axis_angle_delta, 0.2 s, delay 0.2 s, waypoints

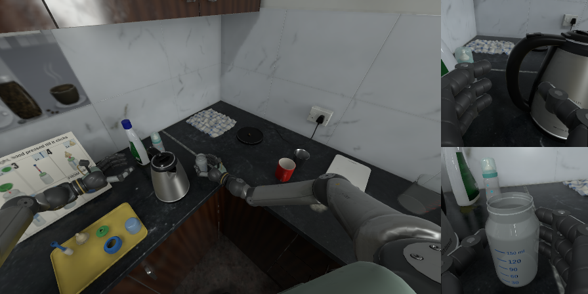R 708 -100 64, 86 49 -9, 50 -87 -1, 52, tips 0 -37 145, 23 32 146, 0 33 147, -23 33 146. L 694 221 171, 50 -86 -9, -87 -50 -1, 55, tips 0 38 145, 23 -35 147, 0 -35 147, -23 -35 147. Base. Head -17 42. Camera 136 -23 692, 71 -22 -67, -29 -96 0

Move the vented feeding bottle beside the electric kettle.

right position: -0.1 -0.1 0.0; rotation: -0.05 0.40 -0.92 0.1; gripper: 3.8; thumb: 0.0 1.0 -0.2; index: 0.0 -0.4 -0.1; middle: 0.0 -0.5 -0.1; ring: 0.0 -0.5 -0.1
left position: 0.0 0.0 0.0; gripper: 5.5; thumb: 0.0 0.1 0.0; index: 0.0 -0.1 0.0; middle: 0.0 -0.1 0.0; ring: 0.0 -0.1 0.0
base: 0.0 0.0 0.0
head: 0.1 -0.1
